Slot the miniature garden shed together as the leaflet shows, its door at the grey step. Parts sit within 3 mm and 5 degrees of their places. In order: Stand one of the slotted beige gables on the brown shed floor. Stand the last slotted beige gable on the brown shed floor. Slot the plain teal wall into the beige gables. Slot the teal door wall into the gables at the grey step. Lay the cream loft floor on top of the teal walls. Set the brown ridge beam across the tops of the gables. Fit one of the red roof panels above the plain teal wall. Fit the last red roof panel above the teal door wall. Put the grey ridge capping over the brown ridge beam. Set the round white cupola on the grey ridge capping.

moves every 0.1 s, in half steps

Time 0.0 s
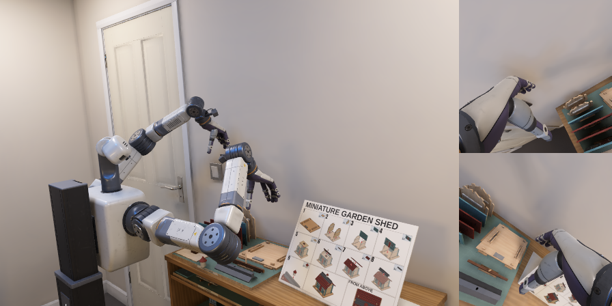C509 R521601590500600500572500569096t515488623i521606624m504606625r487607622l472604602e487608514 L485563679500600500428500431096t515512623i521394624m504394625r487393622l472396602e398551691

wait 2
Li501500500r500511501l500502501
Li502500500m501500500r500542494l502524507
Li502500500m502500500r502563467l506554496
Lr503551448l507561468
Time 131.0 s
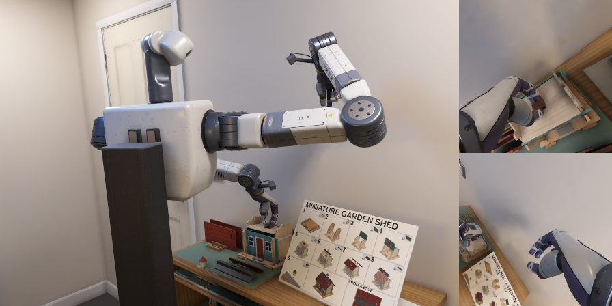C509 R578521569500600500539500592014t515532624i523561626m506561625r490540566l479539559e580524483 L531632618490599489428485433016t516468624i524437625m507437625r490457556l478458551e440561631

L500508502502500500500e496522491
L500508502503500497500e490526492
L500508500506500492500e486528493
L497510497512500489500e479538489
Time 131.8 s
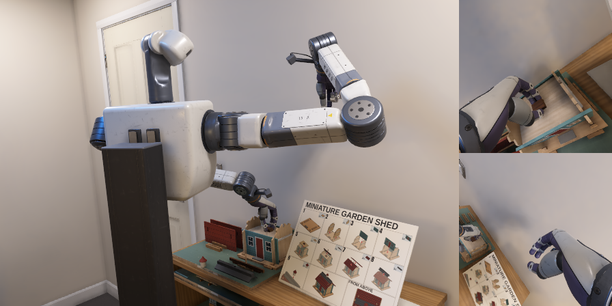C509 R578521569500600500539500592014t515532624i523561626m506561625r490540566l479539559e580524483 L531635618500600499427499432016t516469625i524437625m505438625r490457556l478458551e434571629

hold
hold
L498502500t502479493i498509497m500511495
L498504500t500493498i499503499m500504498
Lt500501500i500499500m500499500
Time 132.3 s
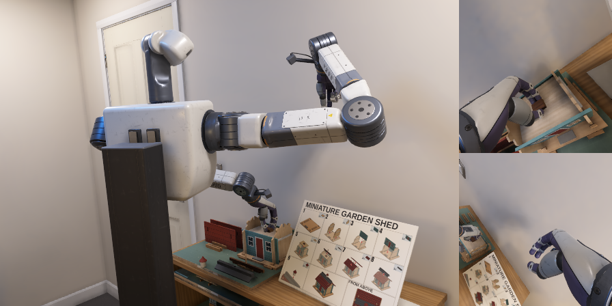C509 R578521569500600500539500592014t515532624i523561626m506561625r490540566l479539559e580524483 L531636618500600499427499432017t515469625i523437625m506437625r490457556l478458551e434572628

L500500500t500503500i501497500m500497500
Lt500505500i501495500m500495500
Lt500508500i500492500m500493500r500502504l501502503
Lt500506500i500496500m500495500r500501504l500501503
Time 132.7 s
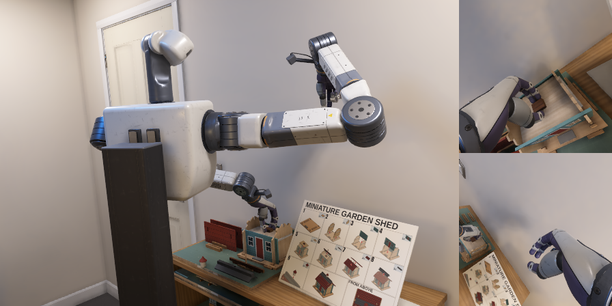C509 R578521569500600500539500592014t515532624i523561626m506561625r490540566l479539559e580524483 L531636618500600499427499432028t515474625i524431625m506432625r490458556l478458552e434572628

Lt500503500r500502507l500501504
Ll500501502
L500488498t500499500r500500504l501502504
L497464497i499500500r500500502l501501504
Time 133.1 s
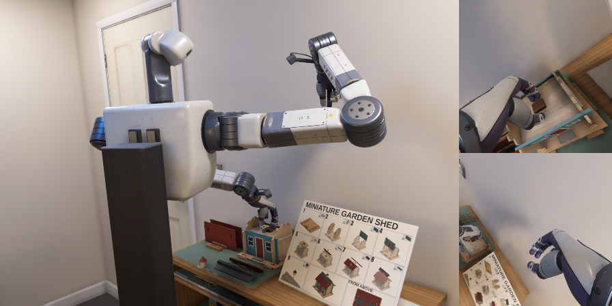C509 R578521569500600500539500592014t515532624i523561626m506561625r490540566l479539559e580524483 L531635618500600498427499432033t515477625i524429625m506429625r490459563l478460556e434571629

L481454482502500500500r500500502l501501503
L453464454503500497500l500500502
L429488429507498496500r500500501e461514508
L417512416507498494500r500500501e458528498
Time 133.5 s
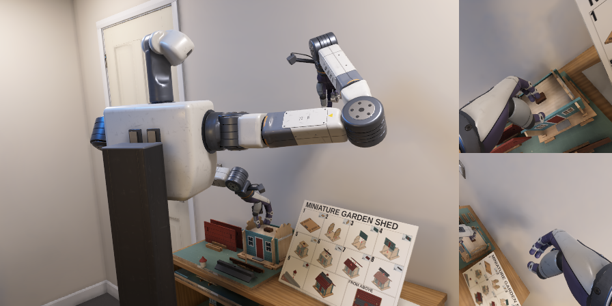C509 R578521569499600500539500592014t515532624i523561626m506561625r490540566l479539559e580524483 L523628610502600501427502432032t515477625i523429625m506429625r490459565l479461559e429571631

L419534417507498494500e462538487
L428548425505498497500e466546480
L445554446e474542478
L466556463502500500500e483534480
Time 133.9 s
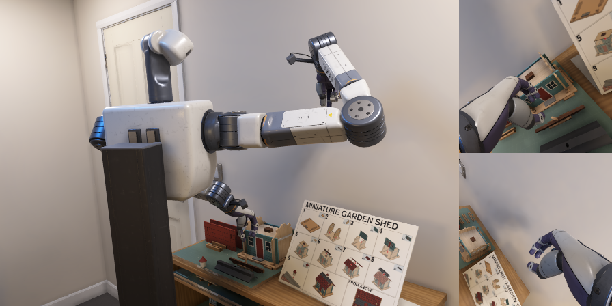C509 R578521569500600500539500592014t515532624i523561626m506561625r490540566l479539559e580524483 L508636596505600505428507431032t515477625i523429625m506429625r490459566l478461560e422579628

L483552482e487524483
L492542492e493516487
L498526499500500500500e496510493
Le500504498
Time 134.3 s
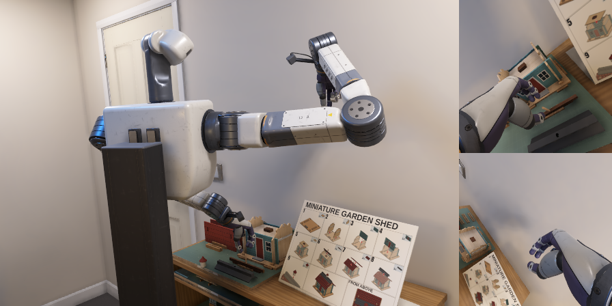C509 R578521569500600500539500592014t515532624i523561626m506561625r490540566l479539559e580524482 L506645594506600506428508431032t515477625i523429625m506429625r490459566l478461560e420583625

hold
hold
hold
L500518502t500494500i500504500m501505500
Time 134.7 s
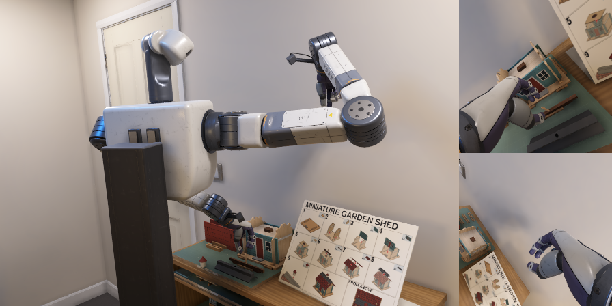C509 R578521569500600500539500592014t515532624i523561626m506561625r490540566l479539559e580524482 L506645594506600505428508431032t515476625i523429625m506429625r490459566l478461560e420583625

L500540502
L500560502t500494500i500505500m500505500
L500564500t500499500i500502500m500501500e501520481
L500556500t500494498i500503499m500503499r500500499l500500499e502516485
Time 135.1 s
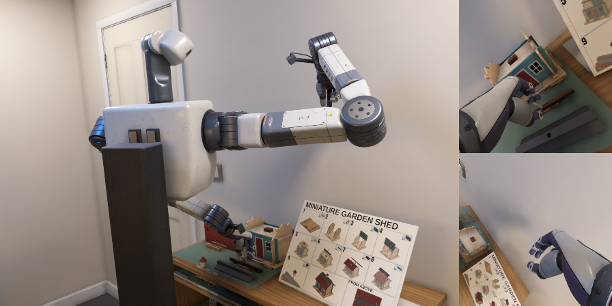C509 R578521569500600500539500592014t515532624i523561626m506561625r490540566l479539559e580524483 L506657594505600505428508431021t515470625i523434625m506434625r490459566l478461560e420587622

L500542500t500499500i500502500m500502500r500501500l501500500e503512487
L500522500t500494498m500503499r500500499l501500499
Lt501490497i500504499m500504498r500500497l501500498
L500500500t500502500i500501500m500500501r500500501l500500501
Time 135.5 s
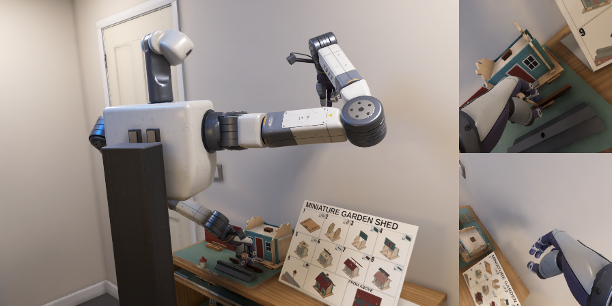C509 R578521569500600500539500592014t515532624i523561626m506561625r490540566l479539559e580524483 L506661594506600505428508431009t516462622i523438625m506439624r490460564l479461558e420588620

L500500500l500500501
Lr500500502
hold
hold
Lt500497500i500504500m500506499
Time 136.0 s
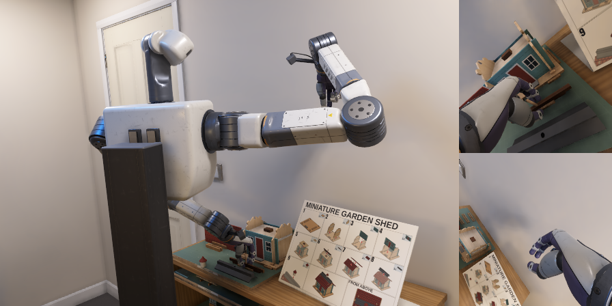C509 R578521569500600500539500592014t515532624i523561626m506561625r490540566l479539559e580524483 L506661594506600505428508431018t515469624i523437625m506437626r490460566l479461559e420588620

hold
Li500504500m500506499
Lt500497500i500505500m499500500
Lm500499500
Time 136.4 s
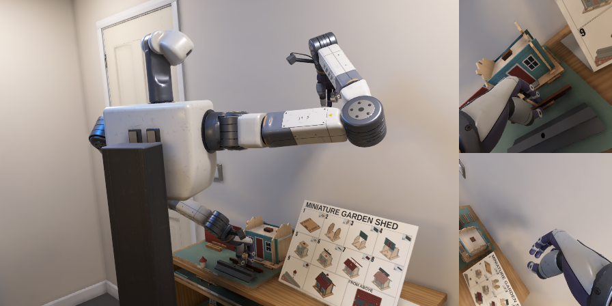C509 R578521569500600500539500592014t515532624i523561626m506561625r490540566l479539559e580524483 L506661594506600505428508431009t516465624i523443625m506441625r490460566l479461559e420588620

Lt499497501i500505500m500499500
Lt499497501i500501500
Lt500496500
Lt500496498i499504498m500502499
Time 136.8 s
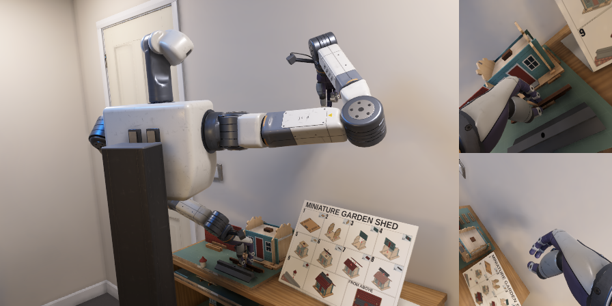C509 R578521569500600500539500592014t515532624i523561626m506561625r490540566l479539559e580524483 L506660594506600505428508431007t515464625i524443626m506440625r490460566l479461559e420588620

Lt501491496i499507497m500505498r500500497l500500498
Lt501487495i498510497m499507497
Lr500500497l501500497
Lr500500497
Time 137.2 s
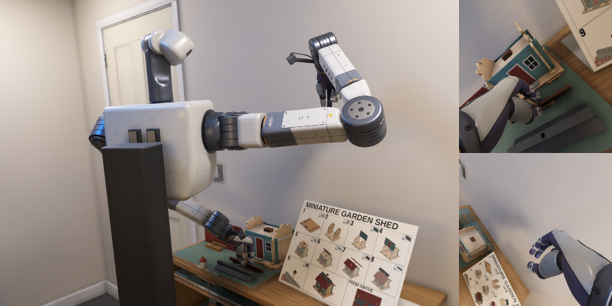C509 R578521569500600500539500592014t515532624i523561626m506561625r490540566l479539559e580524483 L506660594506600505428508431004t515462624i524444626m506443624r490460563l479461557e420588620

Lr500500497l501499497
Lr500500497
hold
Lr500500497l500500498
L500498500
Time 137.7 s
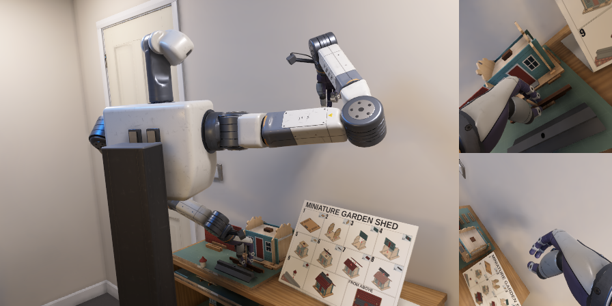C509 R578521569500600500539500592014t515532624i523561626m506561625r490540566l479539559e580524483 L506660594506600505428508431004t515462624i524444626m506443624r491460559l479460554e420588620

L500478500
L500452500i498509496r499499498l500499498
L506418507e503470528
L514398513e511458536
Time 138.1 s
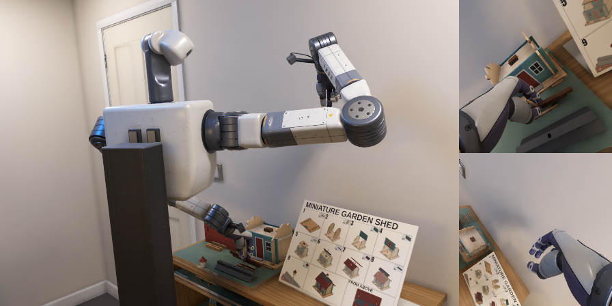C509 R578521569500600500539500592014t515532624i523561626m506561625r490540566l479539559e580524483 L506652594506600505428508431004t514463624i523445625m506443624r490459557l479459552e420586623

L530388530i499508497r500498499l500499499e520448538
L544394543e527446534
L558402558e532444531
L566412566e535446526
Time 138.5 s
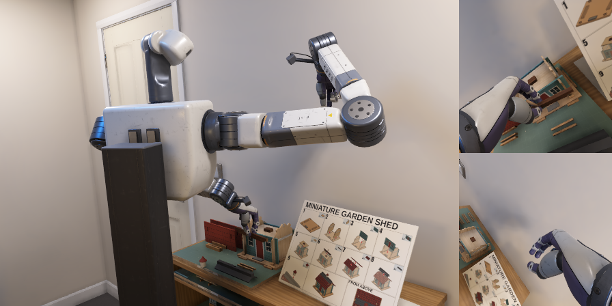C509 R578521569500600500539500592014t515532624i523561626m506561625r490540566l479539559e580524483 L514631602506600506428508431004t514463624i524445625m506443624r490458556l478458551e425575630

L568428567e535450518
L566442566e534456512
L555470556e530472503
L542496545e522488497
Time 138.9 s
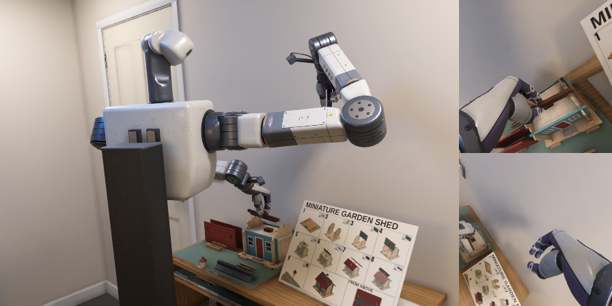C509 R578521569500600500539500592014t515532624i523561626m506561625r490540566l479539559e580524483 L527619615505600505428508431004t514463624i524445625m506443624r490458556l478458551e432567633

L527516524e513502493
L511524512e505508495
L500520502
hold
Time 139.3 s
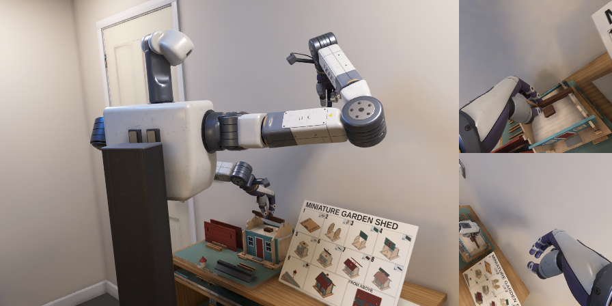C509 R578521569500600500539500592014t515532624i523561626m506561625r490540566l479539559e580524483 L531623618505600505428508431004t514463624i524445625m506443624r490458556l478458551e433567631

L500500500
Lt503488496r500499500
hold
L500498500497500497500
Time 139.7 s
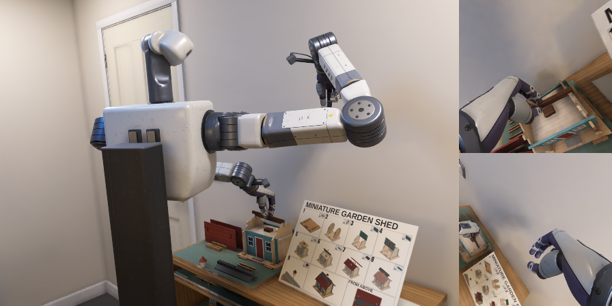C509 R578521569500600500539500592014t515532624i523561626m506561625r490540566l479539559e580524483 L531623618506600505428508431004t515463624i524445625m506443624r490457556l478458551e433567631

L499496502491500490500
L495496505487500483500
L493496506484502479500
L495498503485502481500
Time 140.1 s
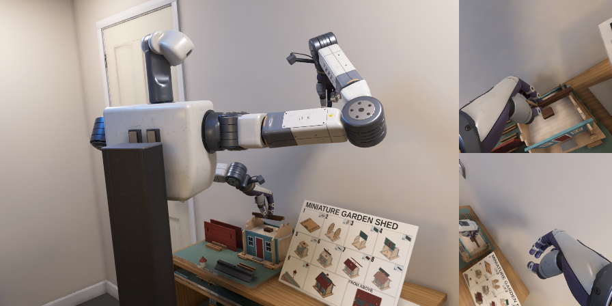C509 R578521569500600500539500592014t515532624i523561626m506561625r490540566l479539559e580524483 L530622618517599496428510431004t515463624i524445625m506443624r490457556l478458551e428570633

L496504501490502486500
L500508500494500493500
hold
hold
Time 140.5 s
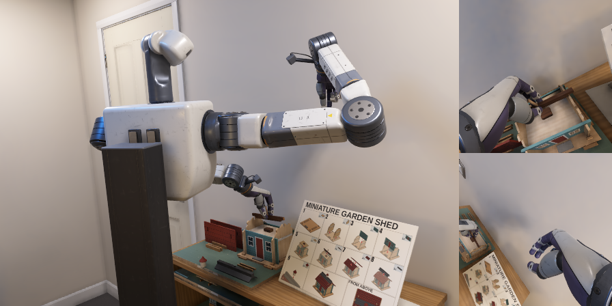C509 R578521569500600500539500592014t515532624i523561626m506561625r490540566l479539559e580524483 L531623618521598493429510431004t515463624i524445625m506443624r490457556l478458551e424572633

hold
hold
L498502500
L500504500500498500500
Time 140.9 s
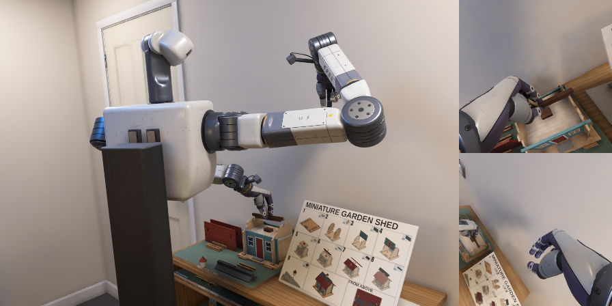C509 R578521569500600500539500592014t515532624i523561626m506561625r490540566l479539559e580524483 L530623618521598493429510431004t515463624i524445625m506443624r490457556l478458551e424572633

L500508500498498500500
L502510500498498500500
L500512500
L500512500
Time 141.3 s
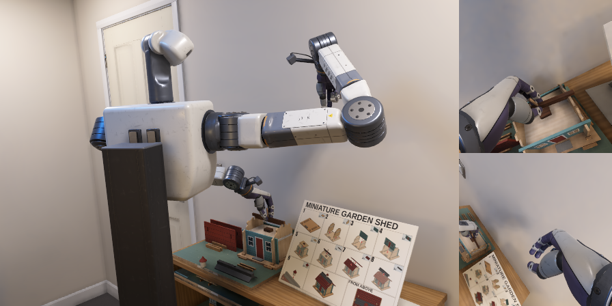C509 R578521569500600500539500592014t515532624i523561626m506561625r490540566l479539559e580524483 L531625618521598492430509430004t515463624i524445625m506443624r490457556l478458551e424573632

L500512500
L500514500
L500516500e500502498
L500518500e500502498
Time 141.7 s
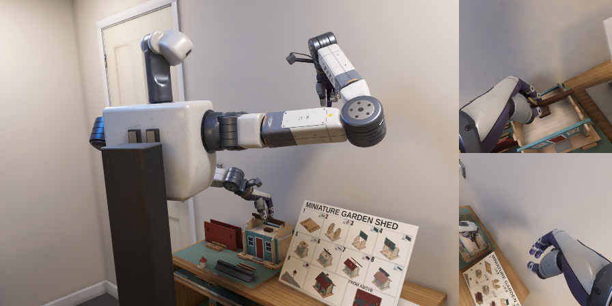C509 R578521569500600500539500592014t515532624i523561626m506561625r490540566l479539559e580524483 L531626618521597492430510430004t515463624i524445625m506443624r490457556l478458551e424573632

L500516502e500502498
L500512500
hold
hold
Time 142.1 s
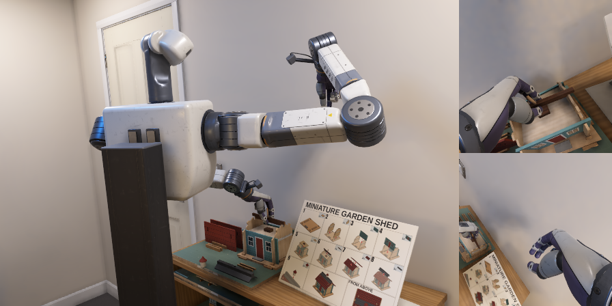C509 R578521569500600500539500592014t515532624i523561626m506561625r490540566l479539559e580524482 L531628618521597492430510430004t516463624i524445625m506443624r490457556l478458551e424574631

hold
hold
L498496500495498497500
L497488503490498492500
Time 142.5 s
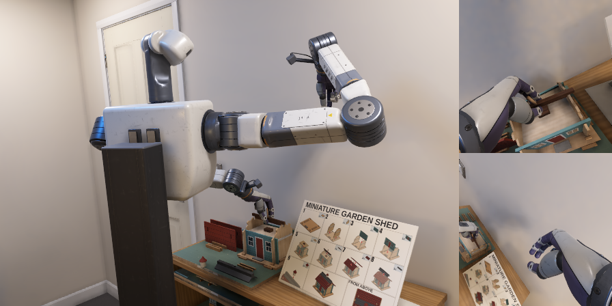C509 R578521569500600500539500592014t515532624i523561626m506561625r490540566l479539559e580524482 L531627618522597490430509429004t516463624i524445625m506443624r490457556l478458551e424574631

L497488505487498489500
L497492505489500490500
L499498502492500494500
hold
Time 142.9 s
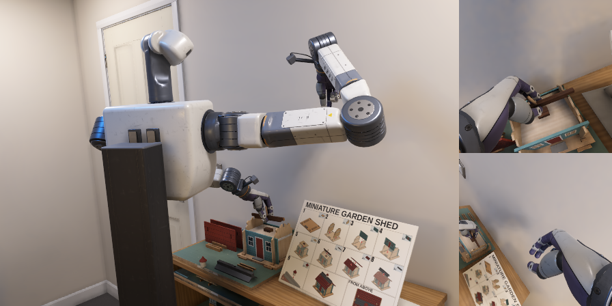C509 R578521569500600500539500592014t515532624i523561626m506561625r490540566l479539559e580524483 L530626619528595484431508428004t516463624i524445625m506443624r490457556l478458551e420575632

hold
L500500500
Li498509497
L500502500
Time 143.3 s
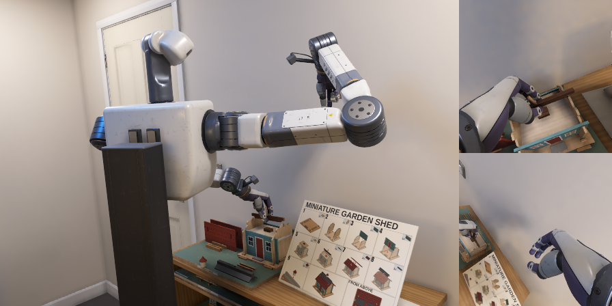C509 R578521569500600500539500592014t515532624i523561626m506561625r490540566l479539559e580524482 L530626619528595484431508428004t516463624i524445626m506443624r490457556l478458551e420575632

L500506500498500499500
L500510500
L500512502
L500512502
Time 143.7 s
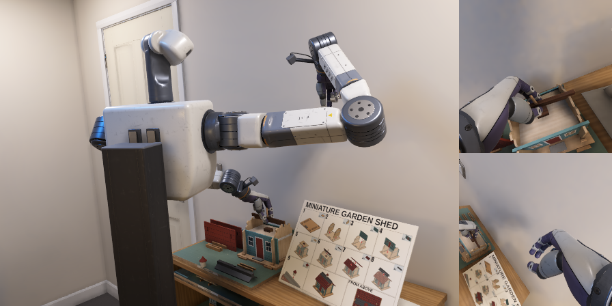C509 R578521569500600500539500592014t515532624i523561626m506561625r490540566l479539559e580524483 L530627619528594483431508428004t516463624i524445626m506443624r490457556l478458551e419576632

L500512500
L500512500
L500516500
L500516500t500488496i497510496m501503499
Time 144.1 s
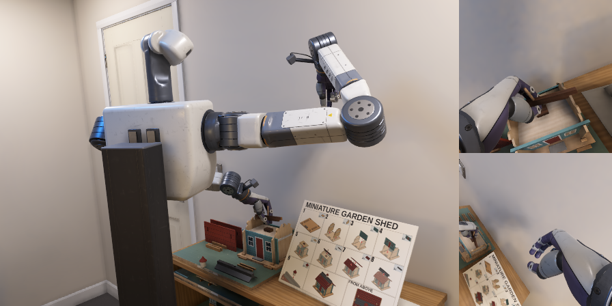C509 R578521569500600500539500592014t515532624i523561626m506561625r490540566l479539559e580524482 L531630619528594483431508428000t516458623i523449624m505447622r490457556l478458551e419577631

L500512500t501491497i499504498m500502500
L500512498m500501500
hold
Li499505499m500501500
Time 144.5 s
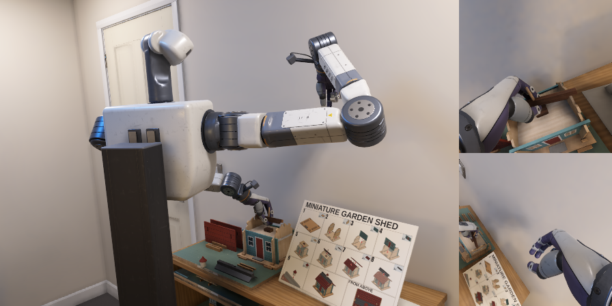C509 R578521569500600500539500592014t515532624i523561626m506561625r490540566l479539559e580524482 L531630619528595484431508428000t515458623i523449624m506448623r490457556l478458551e420577630

hold
Lt502490496
Lt503489496i498506497m500502499
L498508499499498496500
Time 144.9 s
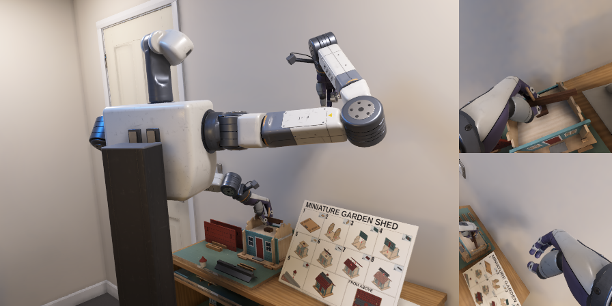C509 R578521569500600500539500592014t515532624i523561626m506561625r490540566l479539559e580524482 L531630619528595484431508428000t515459623i523449625m506448623r490457556l478458551e420577630

L498508500500496494500
L500508500502496493500i499506498e493510496
L500508500502494493500
L500508500504494491500
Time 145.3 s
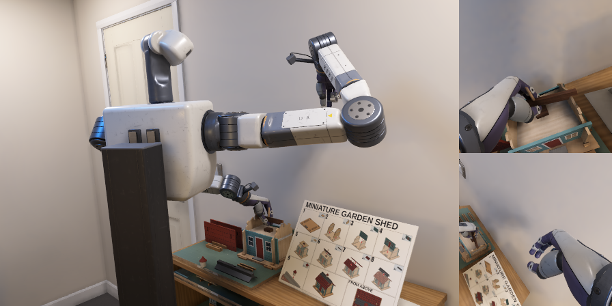C509 R578521569500600500539500592014t515532624i523561626m506561625r490540566l479539559e580524483 L531631619532594489433514427000t515459623i523449625m506448623r490457556l478458551e419578630

L500508500504494491500
L500508502504494491500
L500508500504494491500
L500508500506494490500
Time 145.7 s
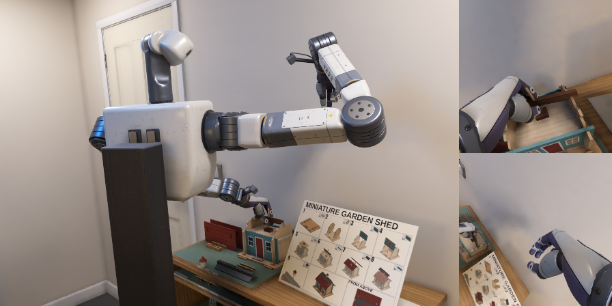C509 R578521569500600500539500592014t515532624i523561626m506561625r490540566l479539559e580524483 L532631619538593494436521426000t515459623i523449625m506448623r490457556l478458551e418582627

L500508500505492488500
L500508502504492491500
L500506502502494491500
L500506502502496493500t504488496
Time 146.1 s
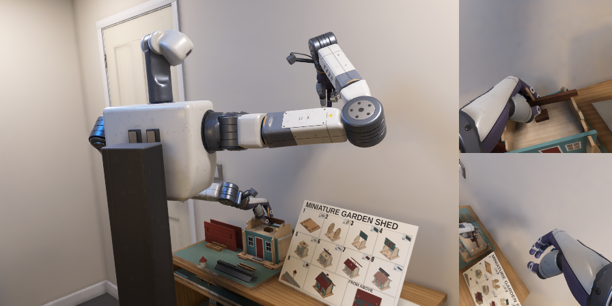C509 R578521569500600500539500592014t515532624i523561626m506561625r490540566l479539559e580524483 L532631620543590500440528425000t515459623i523449625m506448623r490457556l478458551e417585625

L500506500500496494500
L500506500500496494500
hold
L500506500499498496500
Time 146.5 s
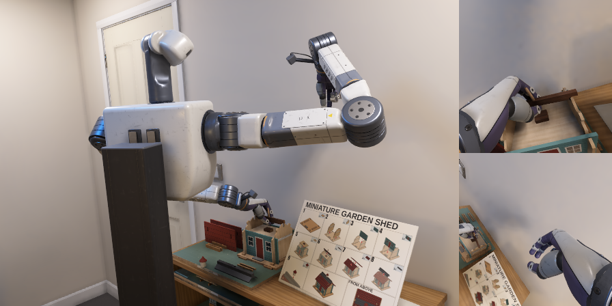C509 R578521569500600500539500592014t515532624i523561626m506561625r490540566l479539559e580524483 L533631620545589502442531424000t515458623i523449625m506448623r490457556l478458551e417586623

hold
hold
hold
L500508502498498500500
L500508502497496503500
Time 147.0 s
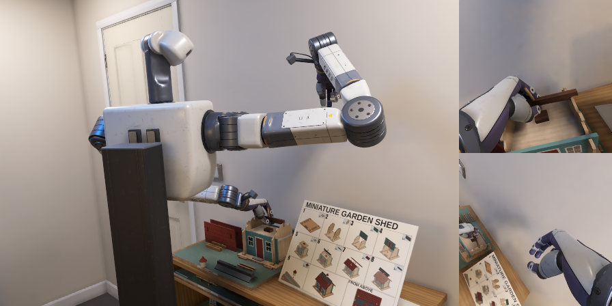C509 R578521569500600500539500592014t515532624i523561626m506561625r490540566l479539559e580524483 L533631620545589503443531424000t515458623i523449625m506448623r490457556l478458551e417587623

L500508502499496502500
L500506502499496502500
L500508500501498504500t504489496i498507497
L500508500503498503500
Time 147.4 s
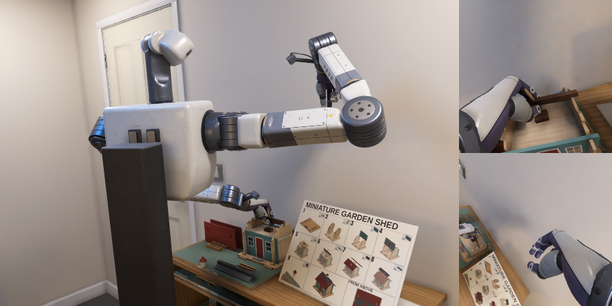C509 R578521569500600500539500592014t515532624i523561626m506561625r490540566l479539559e580524483 L533632620542591505443530423000t515458623i523449625m506448623r490457556l478458551e418587623

L500508500503498503500
L500508500502498501500
L500508502502500501500i499506498
L499508502500500502500e503494503
